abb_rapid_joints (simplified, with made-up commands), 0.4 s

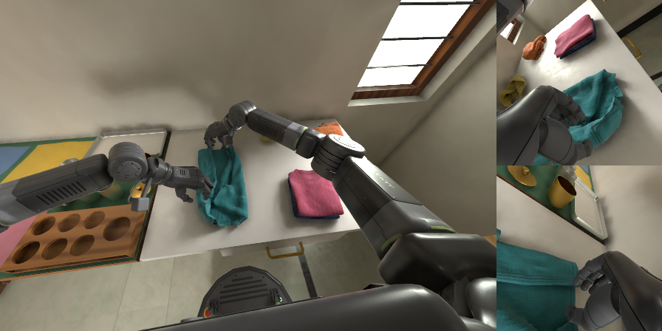R joints 74 11 -74 60 79 -51 -28, 610 46 891, 15 2 -99, 37 93 7, 30, tips 15 24 124, 21 69 126, 4 70 125, -12 70 122, -28 71 109. L joints 76 55 -84 121 89 -53 -18, 367 110 910, 0 0 -100, -18 98 0, 30, tips 15 -24 124, 21 -70 126, 4 -69 125, -13 -70 122, -28 -71 109. Torso joints 295. Base. Head -8 48. Camera 90 -10 1381, 63 -9 -77, -14 -99 1
T_ROB_R: MoveAbsJ [74.2,11.2,-74.1,60.4,79.5,-50.7,-27.7], v10, fine, tool0;
T_ROB_R: g_MoveTo 30.2;
T_ROB_R: Set_thumb [14.8,24.3,124.1];
T_ROB_R: Set_index [21.2,69.3,125.9];
T_ROB_R: Set_middle [4.1,69.7,125.0];
T_ROB_R: Set_ring [-12.3,70.0,122.0];
T_ROB_R: Set_little [-27.9,71.4,109.0];
T_ROB_L: MoveAbsJ [75.7,55.3,-83.7,120.8,88.9,-52.8,-17.9], v10, fine, tool0;
T_ROB_L: g_MoveTo 30.2;
T_ROB_L: Set_thumb [14.9,-24.2,124.0];
T_ROB_L: Set_index [20.6,-69.7,125.7];
T_ROB_L: Set_middle [4.2,-69.1,124.9];
T_ROB_L: Set_ring [-12.6,-69.6,121.8];
T_ROB_L: Set_little [-28.0,-71.3,109.4];
Set_torso [294.5];
Set_base [0.0,0.0,0.0];
Set_head [-8.0,48.0];

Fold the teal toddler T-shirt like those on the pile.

T_ROB_R: MoveAbsJ [77.0,15.7,-75.0,68.8,79.0,-53.5,-19.6], v100, fine, tool0;
T_ROB_R: g_MoveTo 30.1;
T_ROB_R: Set_thumb [14.8,24.5,124.1];
T_ROB_R: Set_index [21.2,69.4,125.9];
T_ROB_R: Set_middle [4.1,69.5,124.9];
T_ROB_R: Set_ring [-12.2,70.1,122.0];
T_ROB_R: Set_little [-27.8,71.4,109.0];
T_ROB_L: MoveAbsJ [77.2,57.6,-82.6,125.9,86.9,-53.7,-10.5], v60, fine, tool0;
T_ROB_L: g_MoveTo 30.1;
T_ROB_L: Set_thumb [14.9,-23.4,124.2];
T_ROB_L: Set_index [20.7,-69.9,125.3];
T_ROB_L: Set_ring [-12.1,-69.9,121.8];
T_ROB_L: Set_little [-27.8,-70.8,109.9];
Set_base [0.1,0.0,0.0];
